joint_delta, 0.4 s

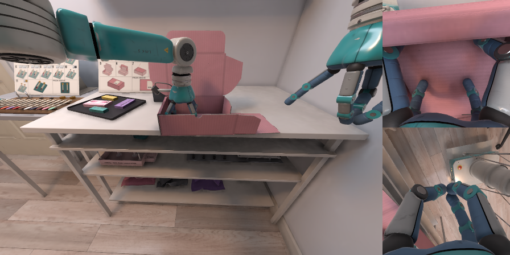R joints 83 52 -75 104 -81 97 124, 405 -202 945, -20 -14 -97, -59 81 1, 4, tips 0 -8 123, 9 0 124, 0 9 123, -98 0 106. L joints 71 25 -66 59 -106 84 99, 560 133 816, -1 0 -100, 60 80 0, 91, tips 0 53 123, 57 0 123, 0 -51 123, -47 0 123. Torso joints 430. Base. Head 12 32. Camera 164 18 1043, 83 17 -54, 21 -98 0

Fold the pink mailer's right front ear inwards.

R499500500500499500500499t500500500i499500500m500500500r501500501 L490506516540505484545501t500500500i496500500m500498500r495500500 B500500500
